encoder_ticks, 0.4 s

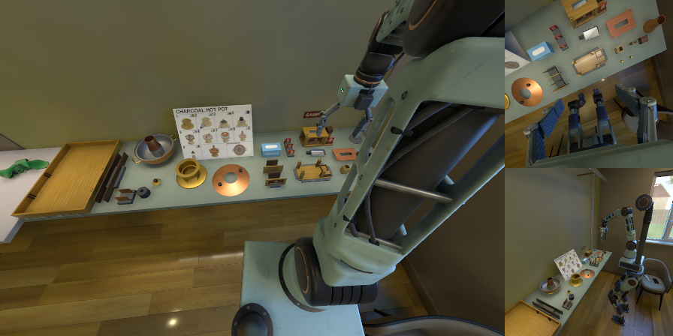R joints -5 12 -26 104 6 65 -21, 445 -133 1089, 1 0 -100, -4 -100 0, 114. Torso joints 367. Base. Camera -7 139 1493, 58 3 -81, 5 -100 0
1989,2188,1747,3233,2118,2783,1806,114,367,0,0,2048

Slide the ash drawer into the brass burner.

1983,2260,1738,3215,2159,2725,1941,45,367,0,0,2048
